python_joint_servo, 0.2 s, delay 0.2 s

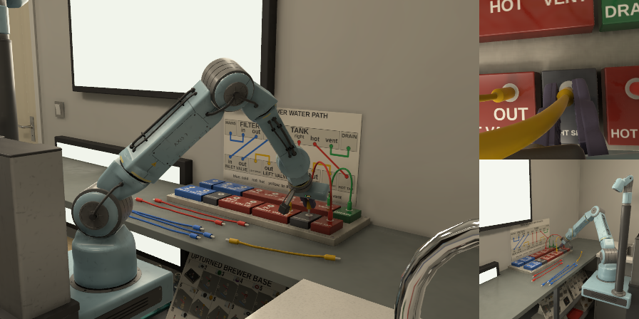R joints 57 40 36 106 5 9 -49, 607 -250 83, 63 6 -78, 9 -100 0, 12. Torso joints 539. Base. Camera -575 -856 474, 79 58 -19, 59 -81 2
arm.servo_j([0.991, 0.703, 0.632, 1.845, 0.094, 0.162, -0.858])
arm.gripper.move(0.012)
torso.move(0.539)
base.move(0.000, 0.000, 0.000)

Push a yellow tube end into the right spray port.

arm.servo_j([0.997, 0.734, 0.642, 1.854, 0.099, 0.115, -0.858])
arm.gripper.move(0.000)
